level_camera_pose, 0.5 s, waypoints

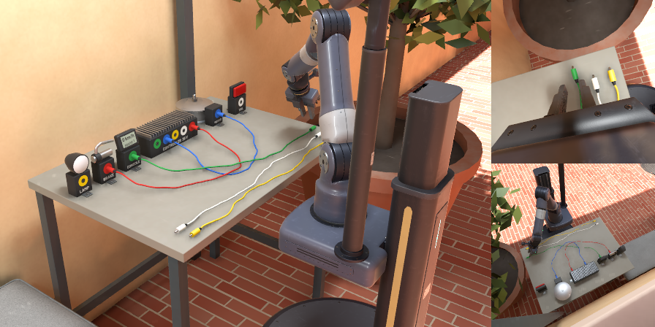R 228 809 1929, 28 88 39, 82 0 -58, 26. Base. Camera 886, 0 46 89, 100 -1 0
R557702732528588539582500442026 B500500500

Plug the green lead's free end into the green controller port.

R561705735528588539581500441026
